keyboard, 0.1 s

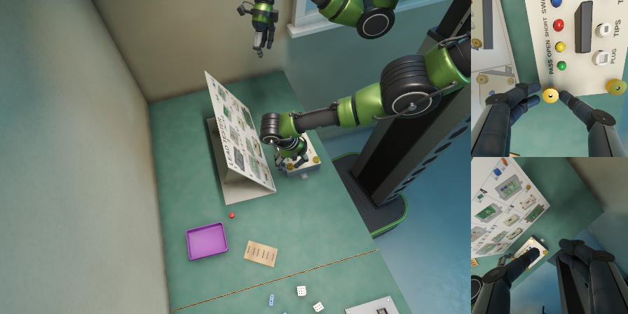R 39 579 770, 0 100 0, 42 0 91, 29, tips 0 -24 145, 12 23 146, -12 23 147. L 118 860 480, -1 100 -1, 100 1 4, 28, tips 0 23 146, 12 -22 147, -12 -22 146. Base. Camera 926, -8 85 52, 100 9 0

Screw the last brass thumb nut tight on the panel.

R> x1 L> q13 x1
